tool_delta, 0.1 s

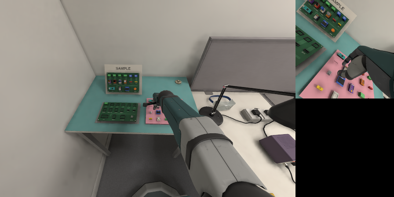R 43 537 399, -10 99 1, 2 -1 100, 11, tips 15 29 124, 15 65 126, 7 44 75. Base. Head 83 49. Camera 605, 0 76 65, 100 0 0

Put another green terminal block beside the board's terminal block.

R460468496501495500499t500500499i500500500m500500500 E500500
